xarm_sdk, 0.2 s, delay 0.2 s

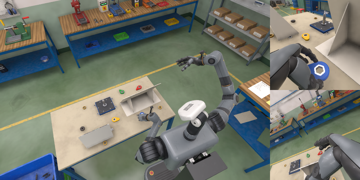R 519 -237 640, 13 84 -52, 92 -30 -24, 96, tips 17 -13 122, 29 106 124, 6 107 125, -18 107 121. L 543 63 71, 49 -24 -84, -30 -95 9, 29, tips 15 -16 123, 26 -78 125, 6 -45 64, -14 -43 56. Base. Camera -160 370 1415, 60 -21 -77, -37 -93 -4
right.set_servo_cartesian([519.3, -236.8, 639.6, -155.2, -55.1, 51.5])
right.set_gripper_position(850)
right.move_thumb(16.8, -12.7, 121.9)
right.move_index(29.1, 105.9, 123.5)
right.move_middle(5.6, 107.0, 124.6)
right.move_ring(-18.0, 106.8, 121.1)
left.set_servo_cartesian([543.0, 62.7, 70.8, 173.6, -32.3, -14.0])
left.set_gripper_position(261)
left.move_thumb(15.2, -15.6, 123.5)
left.move_index(26.4, -78.2, 124.6)
left.move_middle(5.6, -44.9, 63.6)
left.move_ring(-13.6, -43.0, 56.0)
base.move(0.0, 0.0, 0.0)

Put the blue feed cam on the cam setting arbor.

right.set_servo_cartesian([518.9, -236.9, 639.6, -155.2, -55.1, 51.6])
left.set_servo_cartesian([566.8, 91.6, 113.7, 173.0, -33.8, -17.4])
left.set_gripper_position(128)
left.move_thumb(19.3, -35.7, 120.4)
left.move_index(24.5, -58.2, 120.6)
left.move_middle(5.6, -45.0, 63.5)
left.move_ring(-13.4, -42.6, 56.4)
